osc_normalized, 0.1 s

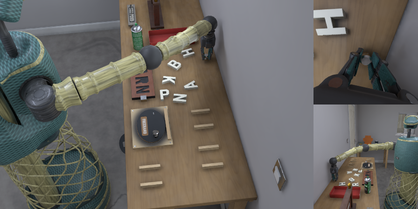R 1046 -115 38, -1 0 -100, 86 -51 -1, 26. Camera 7 -1323 1470, 31 56 -77, 85 -53 -4

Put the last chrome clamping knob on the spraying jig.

[0.000, 0.000, 0.000, 0.000, 0.000, 0.000, 1.00]
